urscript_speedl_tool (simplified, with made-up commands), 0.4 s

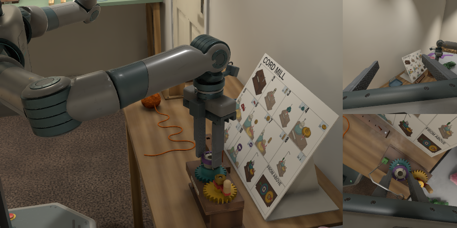R 74 584 908, 1 100 1, 61 0 -79, 46. L -143 257 1592, 81 7 -58, -57 -12 -81, 128. Base. Camera 727, -1 46 89, 100 2 0

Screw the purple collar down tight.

right: speedl(in_tool([0.000, -0.002, 0.000, -0.01, 0.01, 0.01]), a=5)
right: rq_move(176)
left: speedl(in_tool([0.000, 0.000, 0.000, 0.00, 0.00, 0.00]), a=5)
left: rq_move(0)
set_base([0.000, 0.000, 0.000])
